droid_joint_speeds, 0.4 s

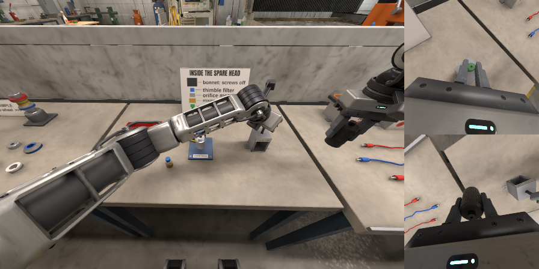R joints 91 78 -80 105 -87 101 -138, 394 -398 182, 0 0 -100, 25 97 0, 41. L joints 65 -11 -69 72 -140 63 24, 499 -234 133, 44 -55 -71, -79 -62 -1, 17. Torso joints 438. Base. Head 0 45. Camera 122 0 453, 71 0 -71, 0 -100 0

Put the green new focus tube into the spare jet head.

[0.00, 0.00, 0.00, 0.00, 0.00, -0.01, 0.00, 0.72, 0.21, -0.01, 0.22, 0.11, 0.14, 0.30, -0.03, 1.00, 0.002, 0.000, 0.000, 0.000, 0.00, 0.00]
